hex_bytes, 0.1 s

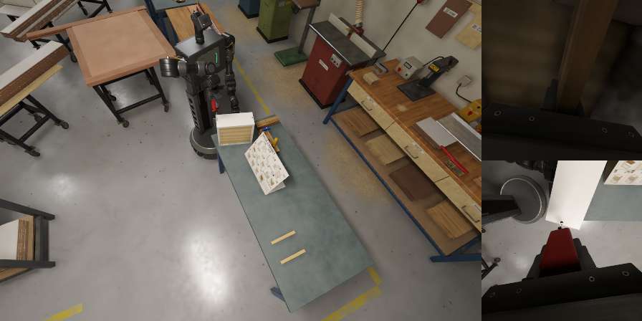R -147 1108 1070, 0 100 0, 61 0 -79, 42. L 32 1436 1089, 13 1 -99, 99 0 13, 16. Base. Camera 1575, 3 88 48, 100 -4 0

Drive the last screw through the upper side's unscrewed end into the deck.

800800806800800800B4E800800800800800800FFF800800800
